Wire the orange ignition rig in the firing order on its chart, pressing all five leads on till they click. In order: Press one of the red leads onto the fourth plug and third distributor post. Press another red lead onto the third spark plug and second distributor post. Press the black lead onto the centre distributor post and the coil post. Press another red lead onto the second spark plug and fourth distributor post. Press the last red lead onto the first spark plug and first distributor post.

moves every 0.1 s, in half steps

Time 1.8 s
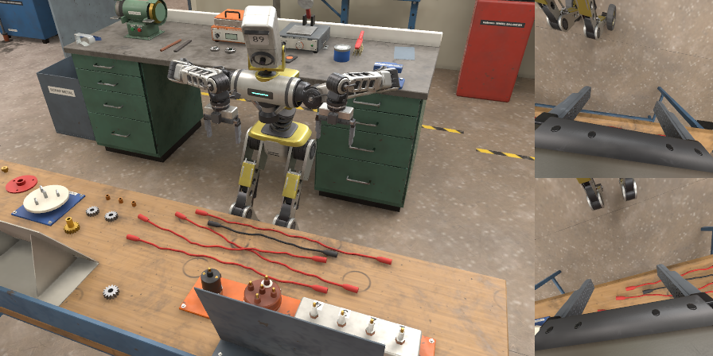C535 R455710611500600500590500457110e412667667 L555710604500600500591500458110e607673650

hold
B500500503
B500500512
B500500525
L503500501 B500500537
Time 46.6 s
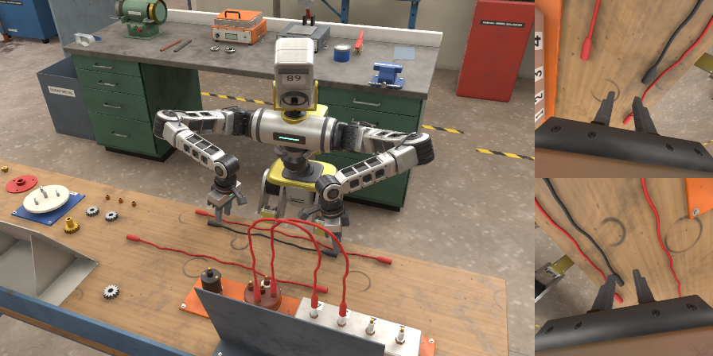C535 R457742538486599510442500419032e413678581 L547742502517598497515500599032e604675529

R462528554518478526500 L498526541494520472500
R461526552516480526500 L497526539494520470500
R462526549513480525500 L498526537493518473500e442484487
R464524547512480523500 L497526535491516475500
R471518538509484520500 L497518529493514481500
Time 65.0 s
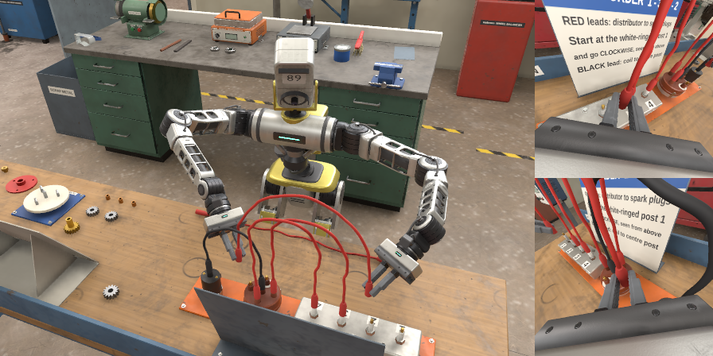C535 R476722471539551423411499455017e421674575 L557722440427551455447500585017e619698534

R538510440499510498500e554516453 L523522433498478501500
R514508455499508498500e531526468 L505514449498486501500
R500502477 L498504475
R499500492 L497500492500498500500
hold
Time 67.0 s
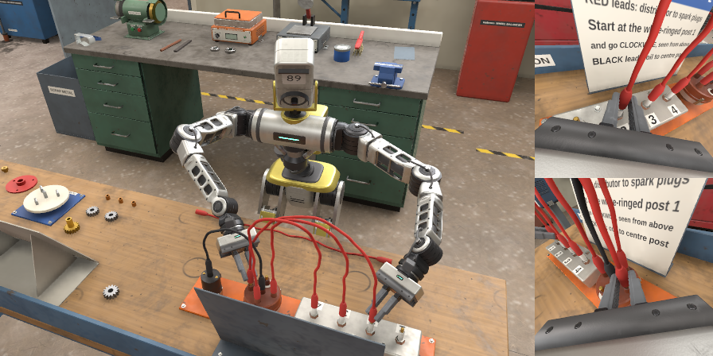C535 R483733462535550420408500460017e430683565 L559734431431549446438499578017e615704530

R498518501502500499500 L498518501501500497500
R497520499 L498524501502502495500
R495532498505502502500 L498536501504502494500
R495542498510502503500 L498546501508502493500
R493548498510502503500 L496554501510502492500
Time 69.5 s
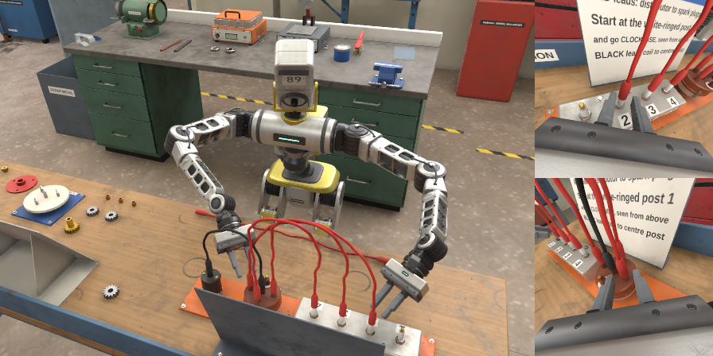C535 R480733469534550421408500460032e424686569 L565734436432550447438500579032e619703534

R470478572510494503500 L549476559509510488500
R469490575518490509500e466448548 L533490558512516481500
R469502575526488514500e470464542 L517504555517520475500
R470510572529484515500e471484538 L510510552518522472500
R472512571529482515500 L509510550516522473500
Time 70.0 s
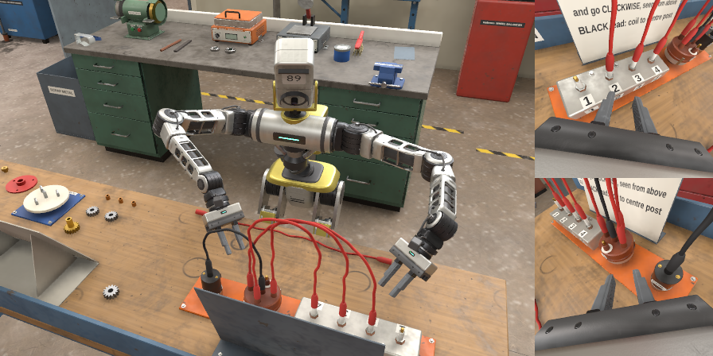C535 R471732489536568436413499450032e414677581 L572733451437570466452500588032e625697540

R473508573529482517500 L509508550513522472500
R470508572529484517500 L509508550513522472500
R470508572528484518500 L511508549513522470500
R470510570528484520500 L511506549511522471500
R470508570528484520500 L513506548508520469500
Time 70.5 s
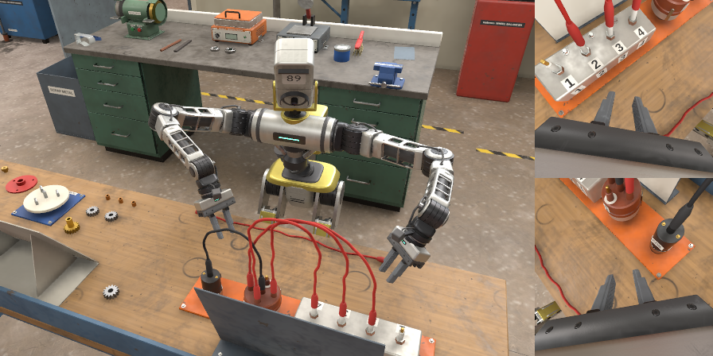C535 R464734507531586459421500439032e408675589 L575734464452587485470500595032e625694540

R470506570526484520500 L513506548508520469500
R468506571524484521500 L513504548508522469500
R467508569525484523500 L514506546506522468500
R467508569523484524500e500480517 L514506546504522469500
R465508570523486524500e500480517 L514508546504520469500
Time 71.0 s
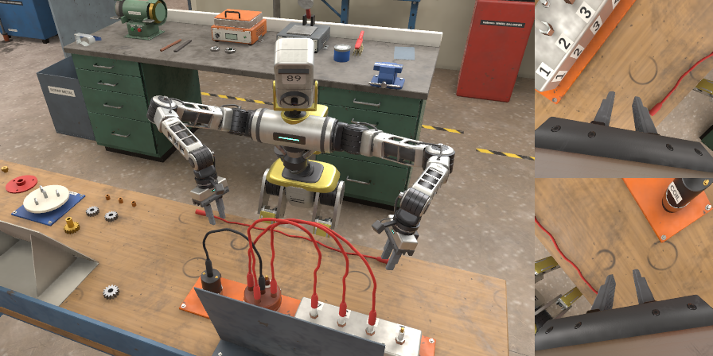C535 R454736529514598487433500426032e407671595 L579736478481598498492501600032e626692541

R465510570521486524500e499486515 L514510546502520470500
R465516568521484524500e500488513 L515514543502522470500
R465518568521484524500 L515516543499522468500
R465520568519486525500 L513520544498520469500
R465524568518486528500 L513524544498520469500
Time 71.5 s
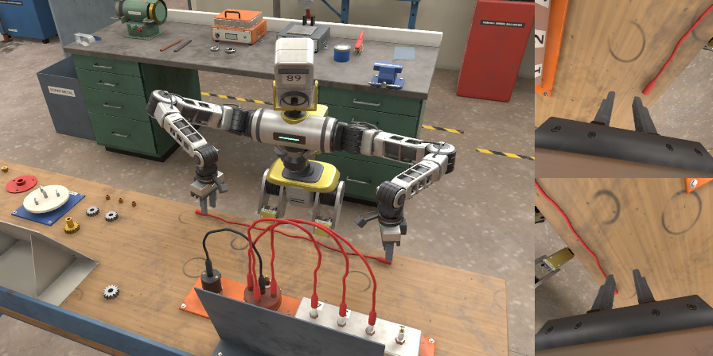C535 R444740548491599506444500417032e406668599 L583740491511599498512501599032e627691543

R466526567518484528500 L515528541498522469500
R466528565518484528500e492512503 L515530541496522470500
R463530564516484528500e490518501 L515530541493520468500
R465530563514486527500 L512528540491520469500
R468526560514486527500 L511526536491520474500
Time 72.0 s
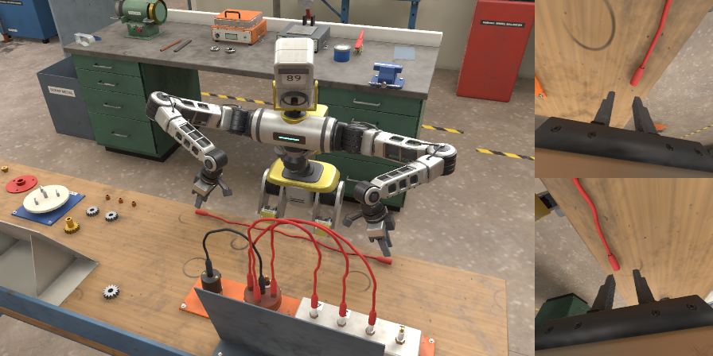C535 R434748566463591517457500410032e404670601 L587748502538591487532500595032e629693544

R476520547512490521500 L510520528493516479500
R483514531507492514500 L507514519495510485500
R491508516503496508500 L504508511497504492500
hold
R500500500
hold
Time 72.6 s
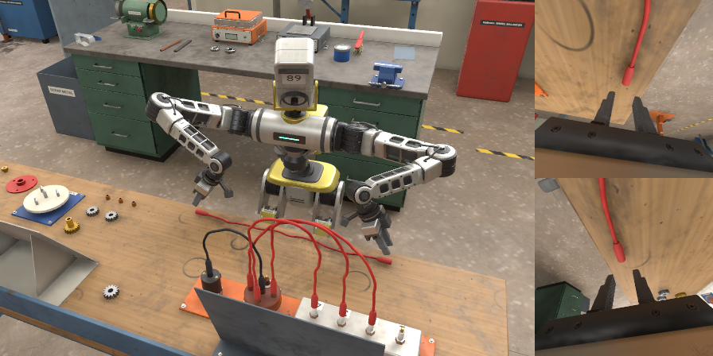C535 R431751572454587519462500408032e404671600 L588751506546587481538500592032e629694544

R500504500 L500504500
R500522500e495520491 L500522500
R500540500e490538484 L500540500
R500548500e493538481 L500546500
R500544500e495538485 L500544500
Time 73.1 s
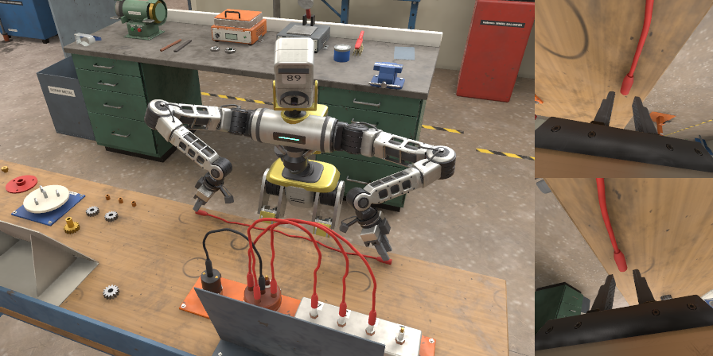C535 R431758572454587519461500408032e403677597 L588758506546587481538500592032e629696543

R500538500e492540490 L500538500
R500530500e495530493 L500530500
R500518500 L498516501
L500506500
hold
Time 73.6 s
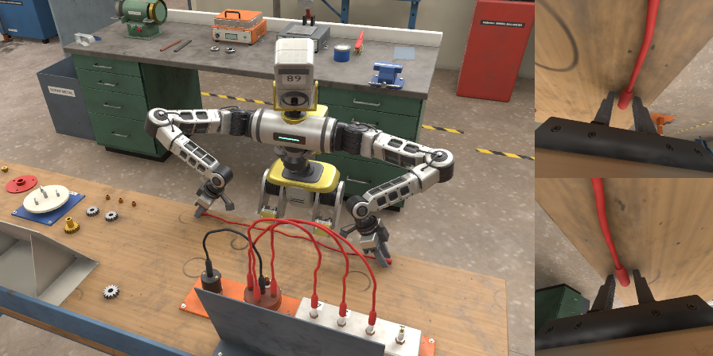C535 R431764572454587519462500408032e402683595 L588764506546587481538500592032e628698542

R500500500500500500468 L500502500500500500468
hold
hold
hold
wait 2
R501474497497500491500 L499476498503500509500
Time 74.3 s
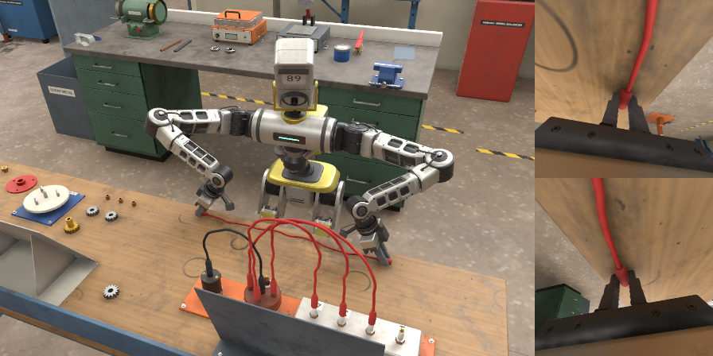C535 R431764572454587519462500408017e402683595 L588764506546587481538500592017e628698542

R503448497491502480500 L497450499509498520500
R507440495488504472500 L497440499512496528500
R511446488487506469500 L497446492511494532500
R512456481487508469500 L497456486511490532500
R514466478485508469500 L497464484511488532500
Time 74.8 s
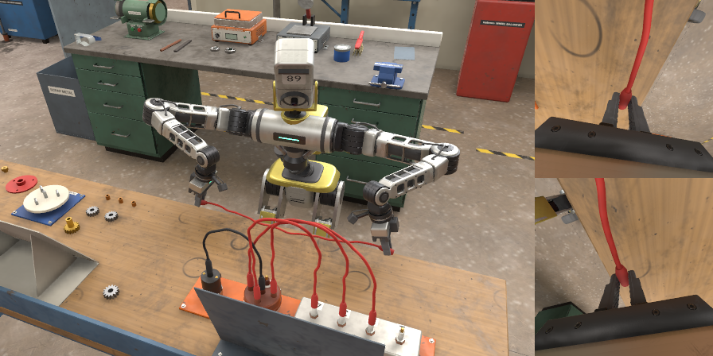C535 R433751570475596511458500409017e396682614 L587752505525596490535501594017e634697551

R515468476485510469500 L498468484512488534500
R515468476485510469500 L498468484512488534500
R515468476483510470500 L496466482509488533500
R513468476482510468500 L496466482508490533500
R513466476480510469500 L498466482508488533500
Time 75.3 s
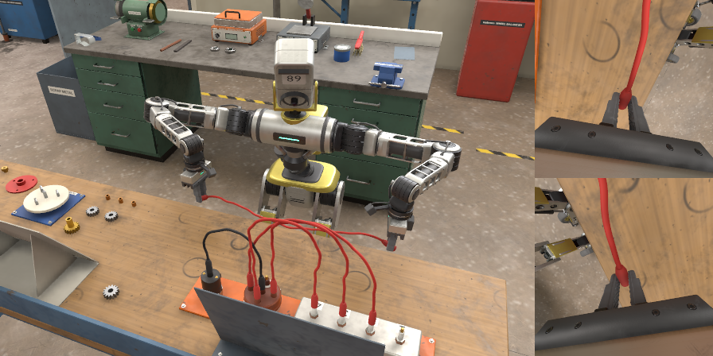C535 R437741562508600495449500414017e394686626 L587741500490599502523500597017e636697554

R514466474481510471500 L498466482508488533500
R515466471482512472500 L495466480506488534500
R517466469482512472500 L496468478506486534500
R521468463480516473500e500504517 L497470473505482532500
R524472455481520475500e500498506 L496472470502478529500
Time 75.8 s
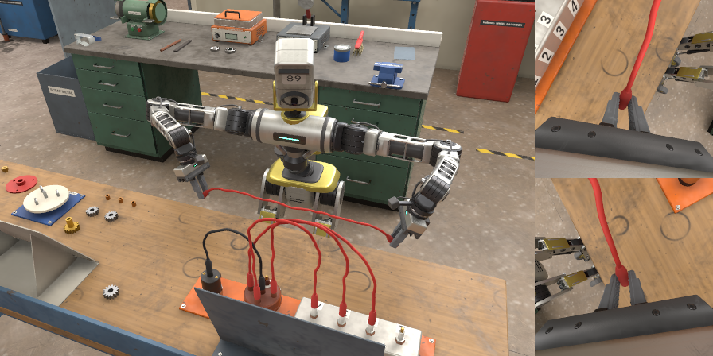C535 R441733555531593477440500420017e393690632 L586733495461592505511500599017e637697556

R528476452481522477500e501496497 L495476468500474525500
R529478450481522481500 L494480464500472525500
R529480450481522483500 L493480462498472524500
R529482450482522485500 L494480460496472525500
R527482450483522487500 L496480459495472523500
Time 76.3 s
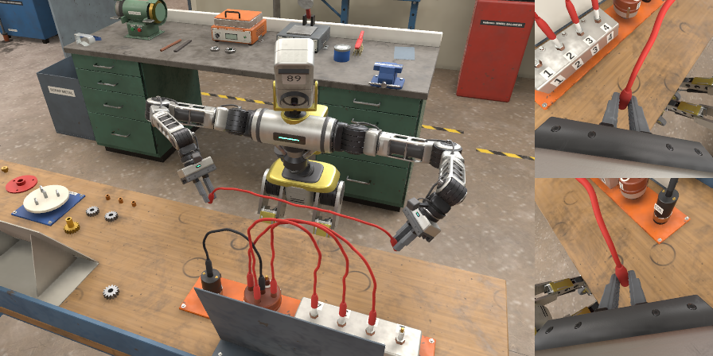C535 R450726540540578452423500436017e393688629 L584726484439578490483500599017e638698557

R525482451483522487500 L497482461495472523500
R525482451483522487500 L497480461493470524500
R525482451481524488500 L498480458493470522500
R527482444480526490500 L496482453490470520500
R532482436480526490500 L495486444490470519500
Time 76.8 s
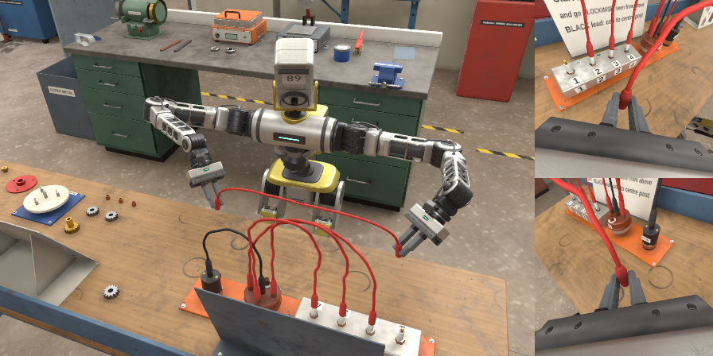C535 R457721525534564432411499455017e395684620 L583721472430563466456500590017e639699559

R540486427481526490500 L495492432491468516500
R545490418483526493500 L493498420492466513500e485490476
R548498413488524496500 L491506408493466511500e476482462
R550502408490524497500 L489510402494468506500
R552506407493522498500e562500389 L490512412497474503500
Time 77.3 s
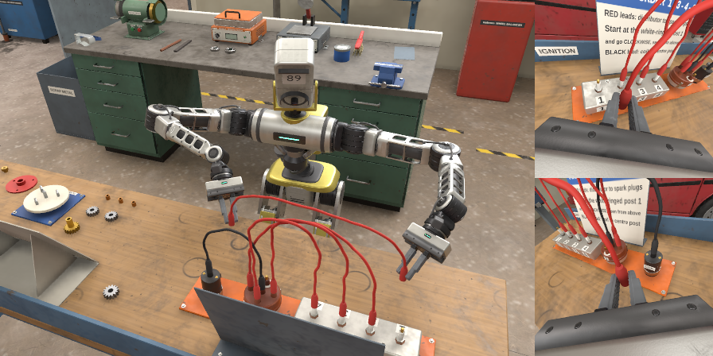C535 R469719505522554418404500474017e404680594 L581720451436552443433499574017e634696550

R553508409495520498500e570498399 L491514427498478501500
R553510409497520499500 L492510435498480501500
R551510410498520501500 L493510439498482501500
R549510411498520501500 L494512441498484501500
R547510418497520499500e589514434 L493512443498484501500
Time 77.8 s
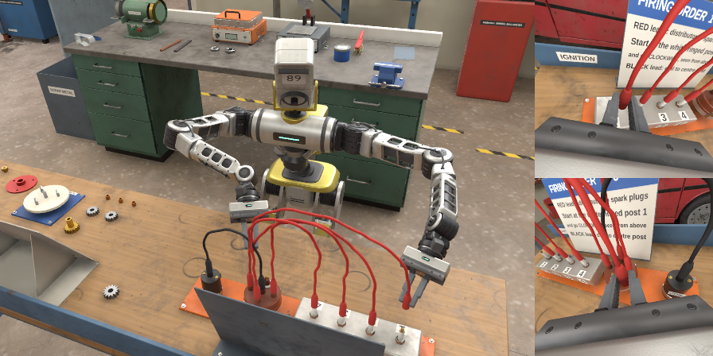C535 R485722478505551414400500494017e426682568 L579724430449550430419499559017e624694539

R536508434498516501500 L493508456500486500500
R524506455500510500500 L496504470500490500500
R509502478500506500500 L499500485
hold
R497500499 L500500500
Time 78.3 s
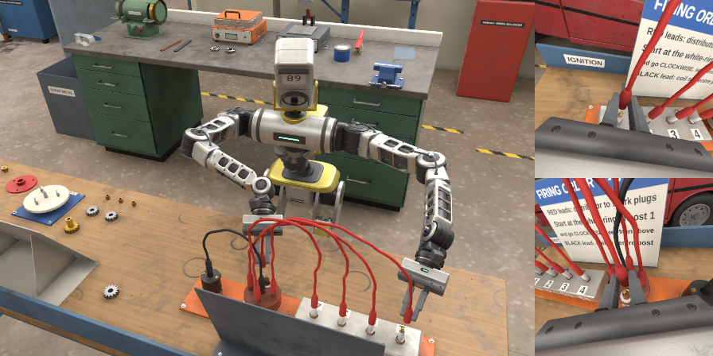C535 R491724467498550413400500502017e438684561 L578725423454550426415499552017e618694534

R500500500
hold
hold
hold
R506516500 L497514503498500501500
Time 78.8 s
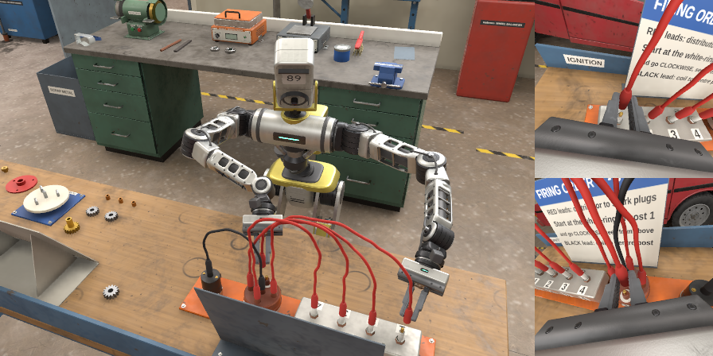C535 R491724467498550413400500502017e438684561 L578725423454550426415499553017e618694534

R513532500 L494528506
R512534498498500501500 L495530504
R506528500 L497524503498500501500
R504522501 L499518503
R503518501 L501516502
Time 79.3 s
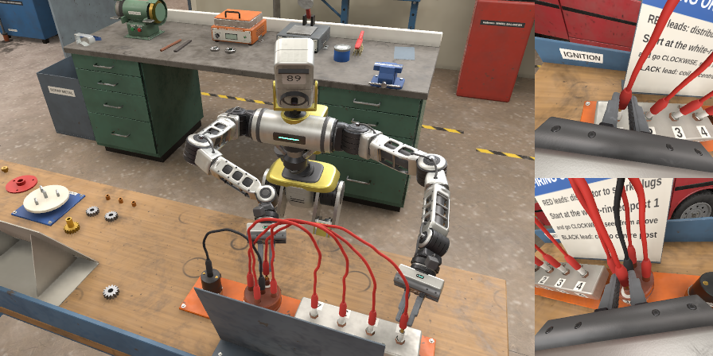C535 R494731467498549413400500502017e440689559 L577732424454548426415500553017e619697534

R500516500 L500516500
R500516500 L498516501502500499500
R499518498502500499500 L498518501
R500520500504500499500 L498524501504500499500
R499530498506500498500e507506495 L498536501508502497500
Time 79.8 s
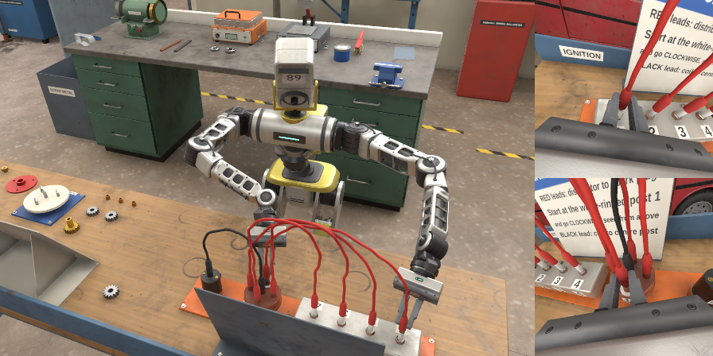C535 R494734467498549413400500502017e440691559 L577735424454548425415500552017e619698534

R499540498508500499500 L496548501511504494500
R497550499511500500500 L495562504513504493500
R498554501512502498500 L493564505513504493500
R497562499516502498500 L493574505516506492500
R497560499 L494572506518506491500
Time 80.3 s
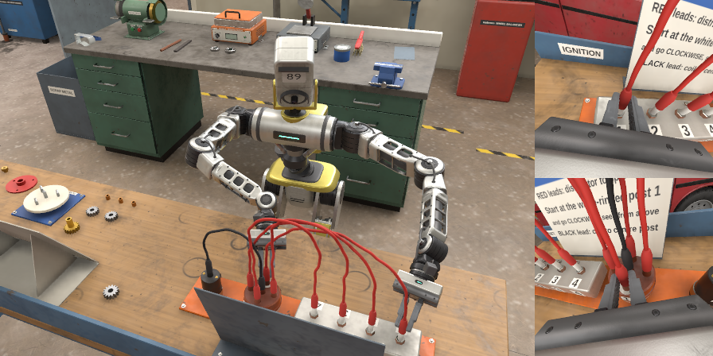C535 R494737467498549413400501503017e441693558 L577737424454548425415500553017e618700533

R497562499 L494574506
hold
hold
R498546501513500500500 L493556505514504493500
R500530500508500499500 L495538504511502494500
R500516500506500500500 L497522503508500497500
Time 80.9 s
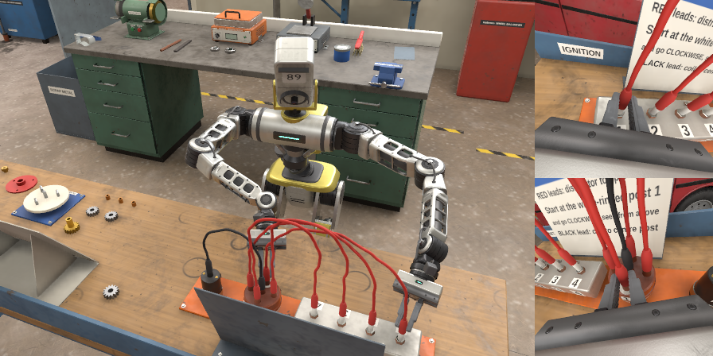C535 R494737467498549413400501503017e441693558 L577737424454548425415500553017e619700533

R501506502503500501510 L498510501504500499510
R501504502503500501507 L498506501502500499507
hold
hold
R499498504 L501500504
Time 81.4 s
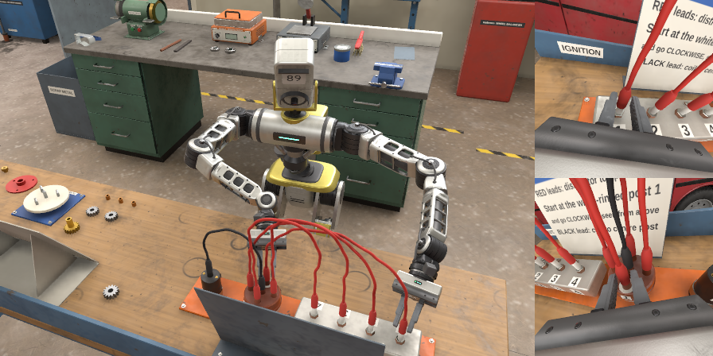C535 R494737467498550413400500503024e440692559 L577737424454549426415500552024e619700534

R501490521 L511492519
R500478542e477472514 L523478536
R502468559 L533468550e546482547
R502468567500500500521 L535468558502502499521e549486555
R503464573 L539464563e549496561
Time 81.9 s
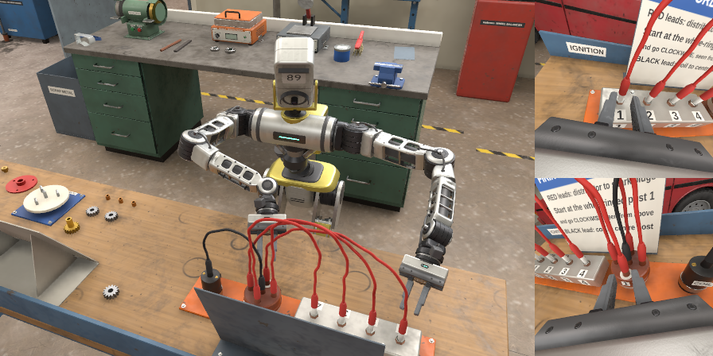C535 R494731479498550413400500502042e435685562 L583731434454549426415500552039e629696544

R500462578 L541462568e547504568
R503462580 L541462568
R503464575 L539464563
R502472559 L532474548500500500500
R501482538 L520482533
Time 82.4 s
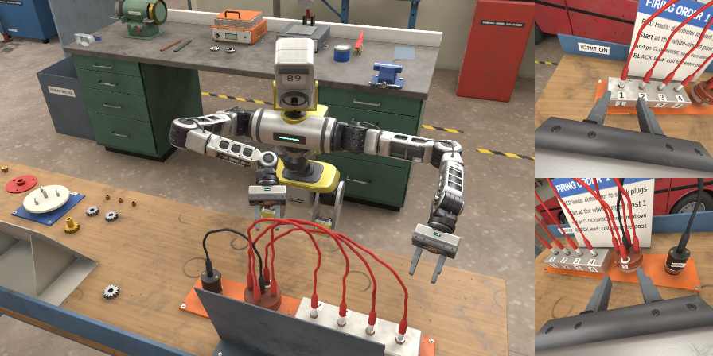C535 R495721500498550413400500502045e428678568 L594722451454549426415500552045e640700561

R500492519 L510490516
hold
R500500500
hold
hold
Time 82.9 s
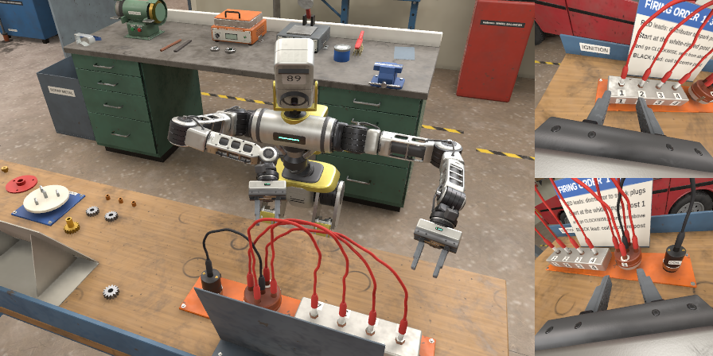C535 R495719502498550413400500502045e428677569 L595720453454549426415500553045e641701563

hold
hold
hold
hold
hold
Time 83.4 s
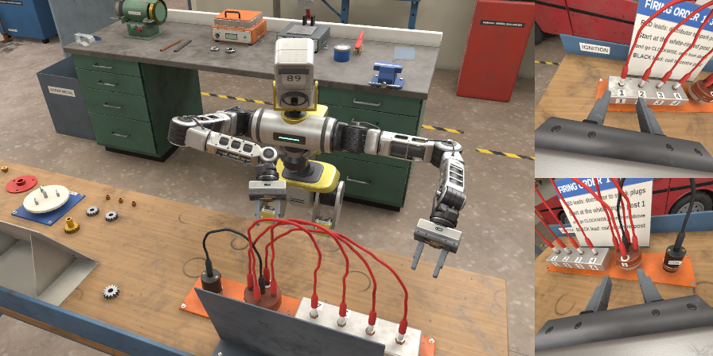C535 R495719502498550413400500502045e428677569 L595720453454549426415500553045e641701563

done
